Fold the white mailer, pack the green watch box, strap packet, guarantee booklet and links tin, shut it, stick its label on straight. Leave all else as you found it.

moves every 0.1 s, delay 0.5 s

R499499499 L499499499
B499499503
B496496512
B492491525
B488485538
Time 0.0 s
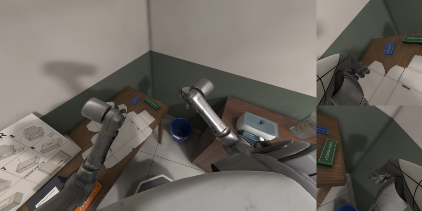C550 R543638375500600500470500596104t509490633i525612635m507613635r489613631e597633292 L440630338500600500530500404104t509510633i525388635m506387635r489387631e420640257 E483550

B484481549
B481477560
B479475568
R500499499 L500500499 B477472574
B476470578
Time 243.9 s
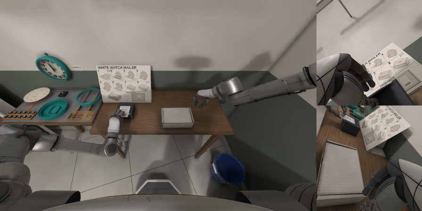C549 R568637369500600500417500555013t516536634i525564636m506565636r489566632e627528305 L439652359502550587499587450021t516467634i525430635m507429635r489430631e372595290 E500549

Li500506500m500506500r500505500
Lt501497500r500505500
Lt501497500i500505500m500505500r500505500
Lt501497501i500505500m500506500
Lt500498501i500501500
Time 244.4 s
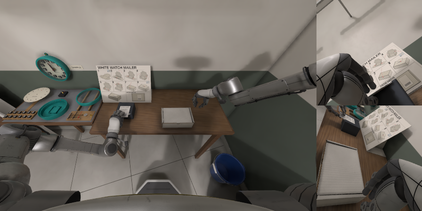C549 R568637370500600500417500555013t516536634i525564636m506565636r489566632e627528305 L439652359502550587499587450013t516464634i525435636m507434636r489437631e372595290 E500549

Lt500496499i499503499m499501499
L500500500t501491496i498505497m499501497r500502499
Lt501488495i498507497m499503497
Lt501490496
Lt501490497i499507498m500504499
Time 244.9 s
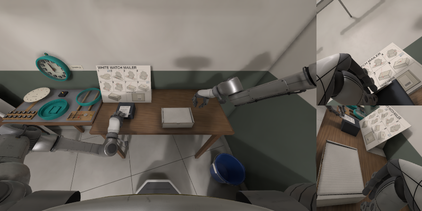C549 R568637370500600500417500555013t516536634i525564636m506565636r489566632e627528305 L439652359502550587499587450003t517461635i525441636m507441636r489444632e371595290 E500549

Lt500491497
Lt500491497
Lt500491497
L500500498t500491497i499507497
L500496494t500491497
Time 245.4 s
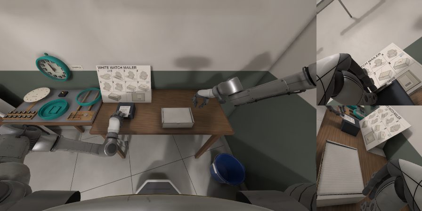C549 R568637370500600500417500555013t516536634i525564636m506565636r489566632e627528305 L438652359502550587499587450000t517458634i524442635m506442635r489444631e372595290 E500549

L500491489t500491497
L500488483t500491497r500503499
L499486480t499492498
L499486480t499493498r500501500
L500485479t499493497e493493495
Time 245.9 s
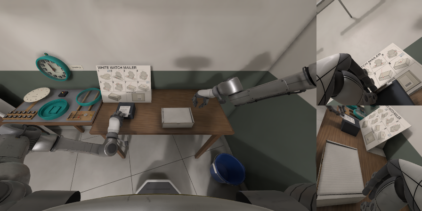C549 R568637370500600500417500555013t516536634i525564636m506565636r489566632e627528305 L438652359502550587499587450000t517458634i525443636m506442635r489444631e371595290 E500549

L501483477t499493497m500503498e493493495
L504481475t499492497m500504498r500501500e494495495
L510480476t499492498
L519481480t499492497m500503499
L532486489t499492497
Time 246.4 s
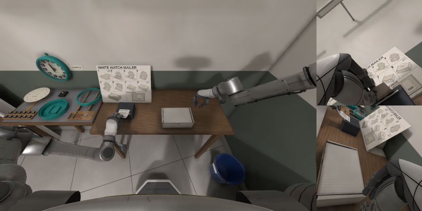C549 R568637370500600500417500555013t516536634i525564636m506565636r489566632e627528306 L438645351502550586499587450000t517456634i525444635m506443635r489447631e368593287 E500549

L544490498t498492497r500501500
L553494506500499500500t498492497e536539514
L557497511t498492497
L559499512t498492497e546542510
L559499512501500500500t498492497r500501500e550537512
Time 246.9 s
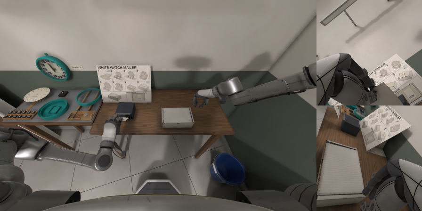C549 R568637370500600500417500555013t516536634i525564636m506565636r489566632e627528306 L444636340502550586499586450000t517456633i525444635m507443635r489447631e366592285 E500549

L558499512t498492498e554530516
L559499512500499499500t498492498e556522519
L559499512t498492497e558518518
L559498513500500500500t498492497r500501500e558513516
L558498513t498492497e557510514
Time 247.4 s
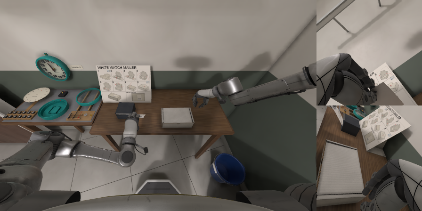C549 R568637370500600500417500555013t516536634i525564636m506565636r489566632e627528305 L475634345500550586500586450000t517456633i525444635m507443635r489448631e390614292 E500549

L558498512500500500500t498492497e558507511
L558499512t497492497e559504508
L557499512500500499500t497492497m500504498e558500506
L552499511500500499500t497492497e553498504
L544499509t497492497e545497502
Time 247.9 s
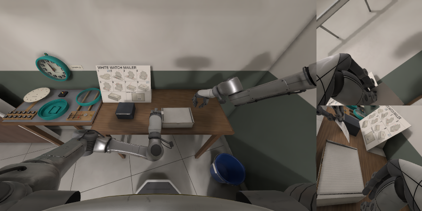C549 R568638369500600500417500555013t516536634i525564636m506565636r489566632e627528305 L503634351499550587500587450000t517456633i525444635m507443635r489449631e414623299 E500549

L531498507t497492497
L518499504500500500500t497492498i499505499
L507499501t497492498
Lt497492497
Lt497491497i499506498
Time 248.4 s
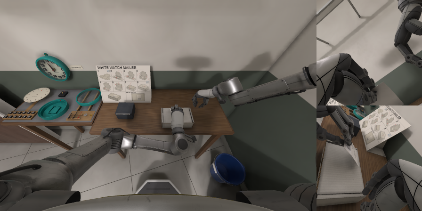C549 R568638369500600500417500555013t516536634i525564636m506565636r489566632e626528305 L534634358497550587502587450000t517457633i525444635m507443635r489450631e448624303 E500549

Lt497491497
Lt497490497m499504499
Lt497490497
Lt497490497
L498499499t497490496
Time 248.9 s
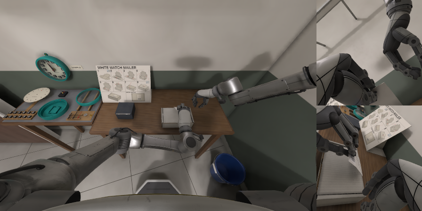C549 R567637369500600500417500555013t516536634i525564636m506565636r489566632e626527305 L539634359497550587502587450000t517457634i525444636m507443635r489450631e454624303 E500549

Lt497490496m500504498
Lt497490496
Lt497490497
Lt497490497
R496501500499496498500 L499503499t497490497
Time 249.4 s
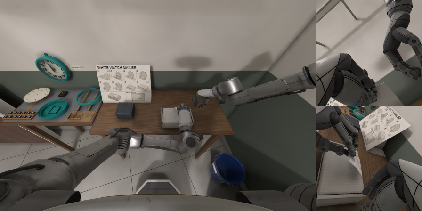C549 R568637369500600500417500555013t516536634i525564636m506565636r489566632e626527305 L539634359497550587501587450000t517457634i526445636m506443636r489450631e453624303 E500549

R492504502498489495500 L499509498500501500500t496490496
R489506504497484493500 L499514497t496490496
R487506504496483492500 L499515496500501500500t496490496
R490505503497487493500e470496522 L500514493t496490496
Re486502511 L500512492t496490497
